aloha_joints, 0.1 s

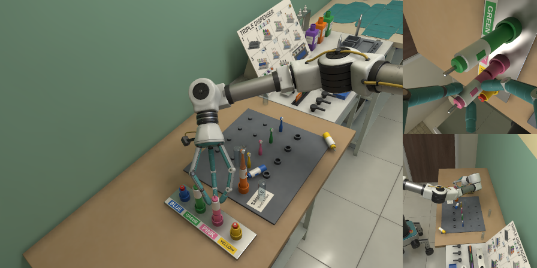R joints 74 45 -86 56 -45 85 -43, 599 -162 956, -21 74 -64, -75 -54 -38, 26, tips 0 -18 200, 21 13 199, -13 10 198. Torso joints 380. Base. Camera 452 269 1610, 25 -70 -67, -96 -24 -11
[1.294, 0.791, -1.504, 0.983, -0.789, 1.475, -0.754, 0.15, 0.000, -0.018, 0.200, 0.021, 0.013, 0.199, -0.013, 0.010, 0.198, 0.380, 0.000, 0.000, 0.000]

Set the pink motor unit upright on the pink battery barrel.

[1.292, 0.789, -1.505, 0.980, -0.791, 1.474, -0.757, 0.06, 0.000, -0.011, 0.197, 0.022, 0.013, 0.199, -0.008, 0.001, 0.195, 0.380, 0.000, 0.000, 0.000]
